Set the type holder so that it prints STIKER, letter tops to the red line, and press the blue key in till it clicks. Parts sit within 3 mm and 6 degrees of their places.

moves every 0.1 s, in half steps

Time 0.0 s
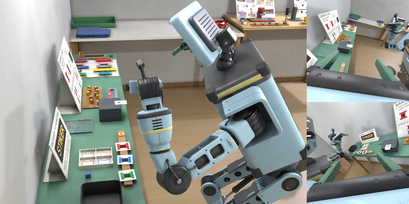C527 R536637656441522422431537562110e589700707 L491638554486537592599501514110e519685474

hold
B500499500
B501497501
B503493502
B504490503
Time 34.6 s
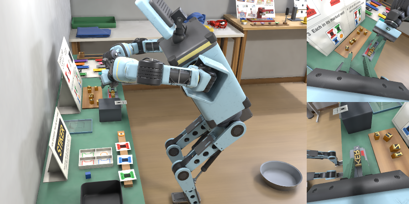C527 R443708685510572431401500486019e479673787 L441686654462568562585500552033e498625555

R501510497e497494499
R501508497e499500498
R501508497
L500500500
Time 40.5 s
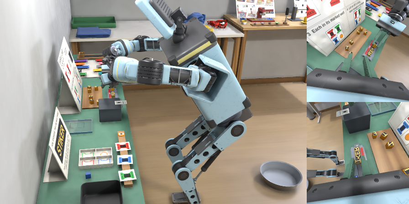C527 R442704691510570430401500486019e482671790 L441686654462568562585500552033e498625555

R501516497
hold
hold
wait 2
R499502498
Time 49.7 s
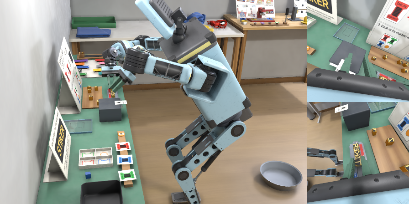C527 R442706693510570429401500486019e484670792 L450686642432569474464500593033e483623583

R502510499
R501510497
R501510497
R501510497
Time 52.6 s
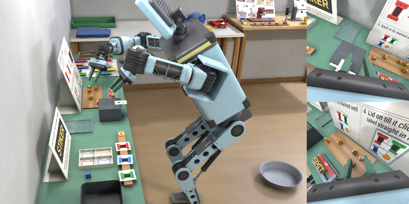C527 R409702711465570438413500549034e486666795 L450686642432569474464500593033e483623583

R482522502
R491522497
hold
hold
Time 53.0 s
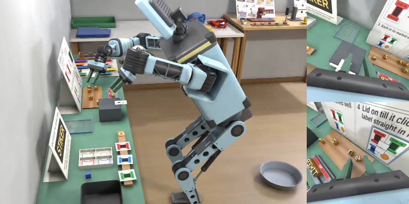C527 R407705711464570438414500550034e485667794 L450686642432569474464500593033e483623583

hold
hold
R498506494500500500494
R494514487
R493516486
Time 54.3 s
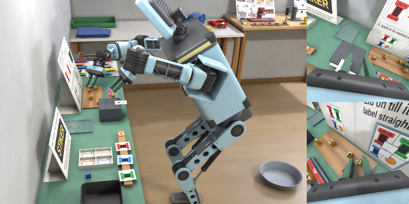C527 R405710707464570439414500550020e482670791 L450686642432569474464500593033e483623583

hold
hold
R500496500
R500480500
R500460500
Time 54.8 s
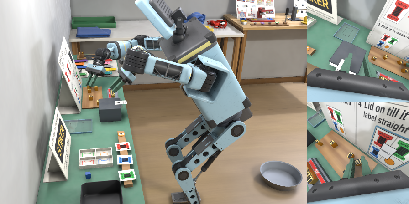C527 R405707707464570438414500550019e482669791 L450686642432569474464500593033e483623583

R504452499
R513454498500494500500
R530464494500484500500
R547478491500474500500
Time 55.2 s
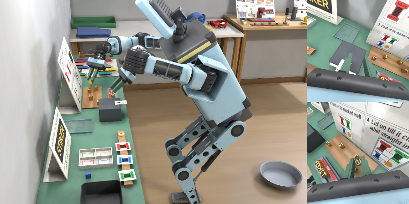C527 R410698706469570436410500543019e483666792 L450686642432569474464500593033e483623583

R560490486500466500500
R565494486500464500500
R565496486500466500500
R563500487500466500500
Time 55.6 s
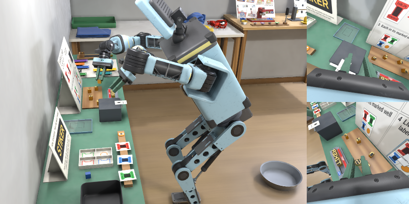C527 R424697702486570430402499519019e485666794 L450686642432569474464500593033e483623583

R563502487500464500500
R566504487500464500500e501496502
R560508489499468498500
R549510491499472498500
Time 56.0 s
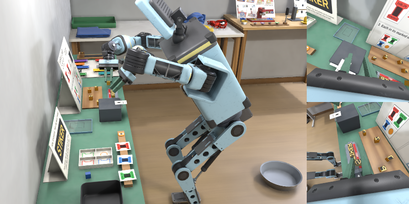C527 R437699700504570429400500493019e486666795 L450686642432569474464500593033e483623583

R536518493502480499500
R522524493500490500500
R511528495500496500500
R502528496
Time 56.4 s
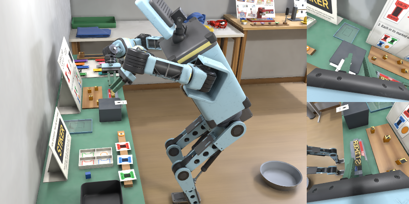C527 R441704698510571430401500486019e486668794 L450686642432569474464500593033e483623583

R499518498
hold
R500500500
hold
hold
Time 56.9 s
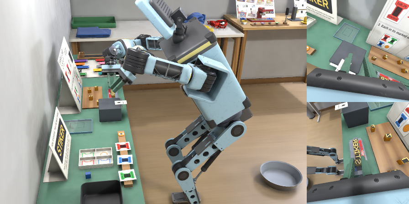C527 R441706698510571430401500486019e486669794 L450686642432569474464500593033e483623583

R501502497
R499504496
R501506497
R501510497
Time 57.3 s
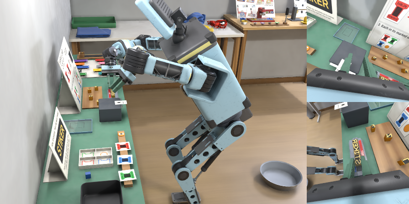C527 R441707697510571430401500486019e486670793 L450686642432569474464500593033e483623583

R501510497
R501510497
R499510498
R499510498
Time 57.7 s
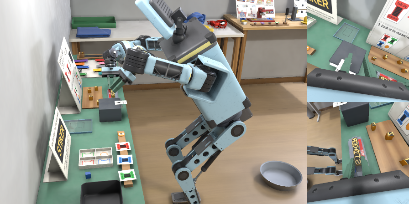C527 R441709697510571430401500486019e485671793 L450686642432569474464500593033e483623583

hold
L500500500
hold
hold
R500500500
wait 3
R499500498500500500514 L497504471499492498500
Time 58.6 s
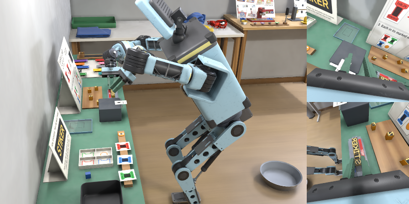C527 R441709697510571430401500486019e486671793 L450686642432569474464500593033e483623583

R500498500500500500508 L494508441501484497500
R497482507 L492512416502478496500
R497466517 L491514403502474496500e527508432
R493460529 L491514396502472496500e533508430
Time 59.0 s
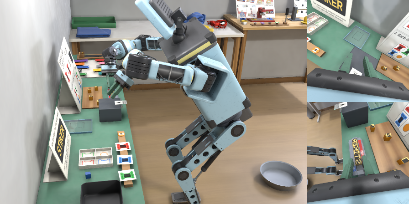C527 R441705699510571430401500486027e486669794 L448688625439571464450500586033e487625571

R486464540500500500507 L491514396502472496500e536510431
R476472562 L491514396504472495500e538516434
R469480576 L491514396505472497500e539518440
R471486575 L491516396503470498500e538518446
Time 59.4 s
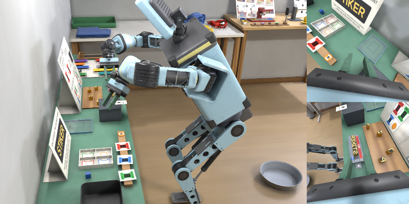C527 R436699711509570430401500486034e490665798 L446692602450573454432500574033e495629556

R474488563 L492514397503472498500e541516449
R481492547 L492514397502472496500e542514451
R488496532 L492514397502472496500e537514461
R495498518 L490514398503472498500e536514464
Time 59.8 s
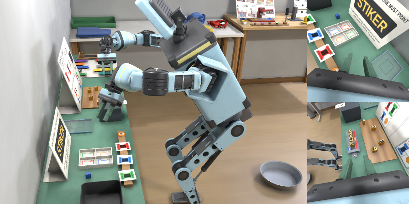C527 R432697722510570429401500486034e492664800 L444695579463576446418500557033e504632545

L491514400504472499500e534516468
R500500500 L493514399506472498500e532516472
L493514399505472497500
L491514400503472498500
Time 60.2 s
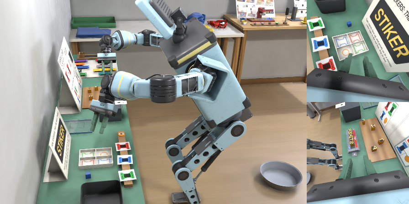C527 R432696723509570430401500486034e493664800 L441698557476578442408500538033e511635539

L491514400504472499500
L491514400504472499500
L491514400504472499500e508506494
L492514402504474499500
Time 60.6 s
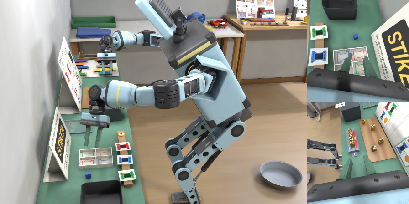C527 R432696723509570430401500486034e493664800 L439701535490580441402500517033e514639536

L491512407504474502500
L493514421504478502500
L495518438503484501500
L496524464500492500500
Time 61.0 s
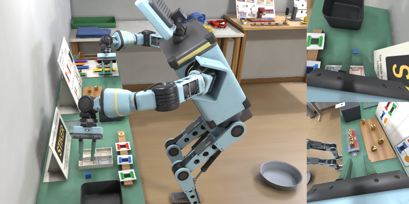C527 R432696723510570430401500486034e492664800 L438705517499582443400500501033e513642536

L498528482
L500518493
L501508497500500500500
hold
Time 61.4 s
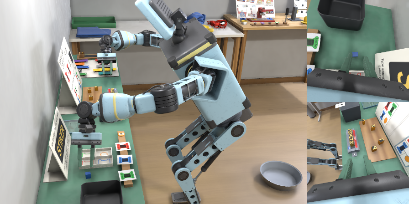C527 R432696723510570430401500486034e492664800 L437709514500582443400500500033e512644537

hold
L502500499500494500500
L503502498500490500503
L503504498500490500500
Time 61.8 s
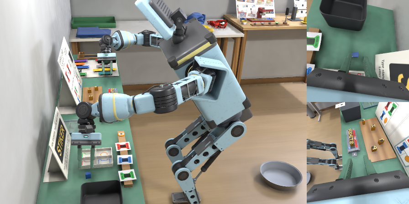C527 R432696723510570430401500486034e492664800 L438709514502582443400500496036e511644537

L502504496500490500495
L502504496500490500500
L503504498500490500500
L503504498500488500500
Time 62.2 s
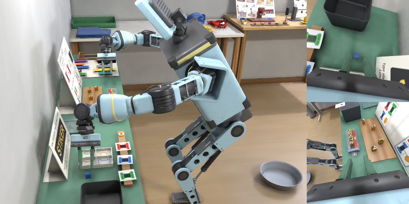C527 R432696723510570430401500486034e492664800 L438710513507582443401500488031e510645538

L502504496500488500500
L502504496500490500500
L503504498500490500500
L503504498500490500503
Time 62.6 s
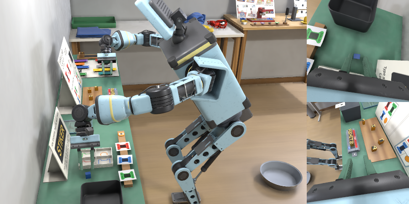C527 R432696723510570430401500486034e492664800 L439711513511582444402500480031e508646539

L503504498500490500497
L502504496500490500500
L502506496500490500500
L503512491
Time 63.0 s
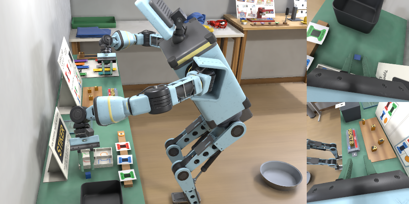C527 R432696723510570430401500486034e492664800 L440712512516582445404500472028e506647541

L504518488
L503514491
hold
hold
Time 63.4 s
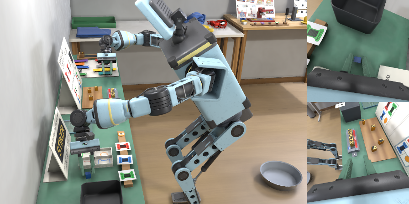C527 R432696723510570430401500486034e492664800 L440715510516582445404500472028e506648541

L500500500500500500472
hold
hold
hold
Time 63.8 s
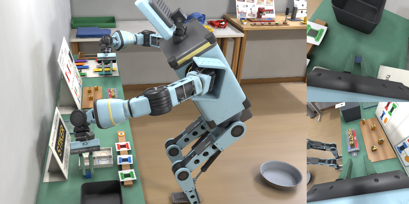C527 R432696723510570430401500486034e492664800 L440714510516582445404500472019e506648541

L500496500
L500478500
L500458500e504474499
L501448502
